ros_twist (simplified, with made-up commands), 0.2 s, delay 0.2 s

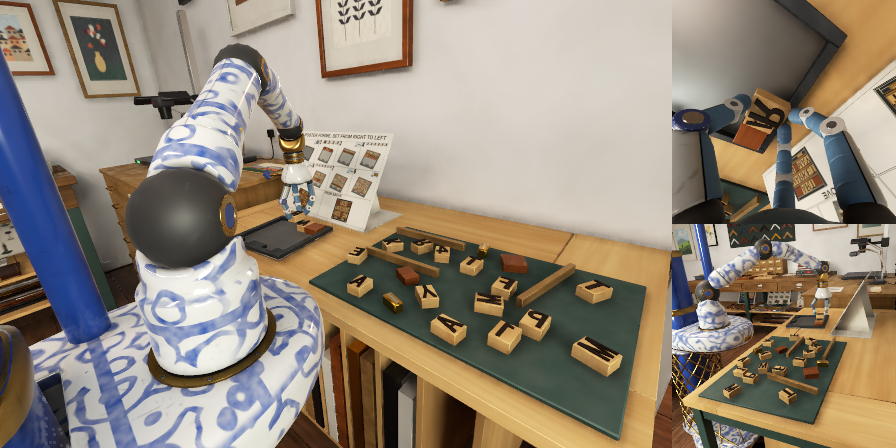R 505 407 59, 1 1 -100, 99 15 1, 35, tips 0 -49 146, 12 7 148, -12 7 148. Base. Camera -40 -371 372, 62 70 -36, 73 -68 -7

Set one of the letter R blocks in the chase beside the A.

twist: {linear: {x: -0.001, y: -0.003, z: -0.049}, angular: {x: 0.00, y: 0.00, z: 0.00}}
gripper: {position: 0.021}
thumb: {thumb_x: 0.000, thumb_y: 0.000, thumb_z: 0.000}
index: {index_x: 0.000, index_y: 0.000, index_z: 0.000}
middle: {middle_x: 0.000, middle_y: 0.000, middle_z: 0.000}
cmd_vel: {linear: {x: 0.000, y: 0.000}, angular: {z: 0.00}}
